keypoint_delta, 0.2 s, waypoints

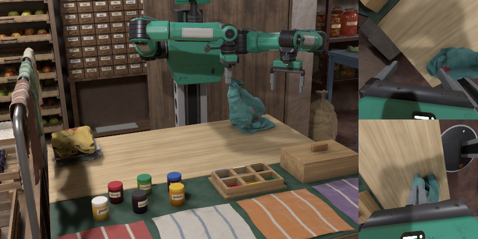R 198 439 1806, -1 100 0, -18 0 98, 4. L 439 464 1734, 0 100 1, -87 0 49, 110. Base. Camera 1462, -1 32 95, 100 4 0

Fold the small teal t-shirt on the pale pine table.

R500497499501500495500500504 L500500500 B500500500
